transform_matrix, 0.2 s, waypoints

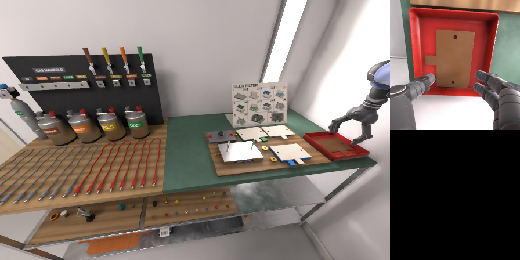R 977 -570 72, 2 0 -100, 89 46 1, 89, tips 0 -56 176, 15 55 178, -15 55 178. Base. Camera 139 24 540, 76 28 -59, 35 -94 -1
matrix: -0.461 0.887 0.016 0.977 0.888 0.461 0.001 -0.570 -0.007 0.015 -1.000 0.072; gripper: 0.089; thumb: 0.000 -0.056 0.176; index: 0.015 0.055 0.178; middle: -0.015 0.055 0.178
base: 0.000 0.000 0.000

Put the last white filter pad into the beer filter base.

matrix: -0.461 0.887 0.011 0.978 0.887 0.461 0.001 -0.570 -0.004 0.010 -1.000 0.071; thumb: 0.000 -0.057 0.176; index: 0.015 0.056 0.178
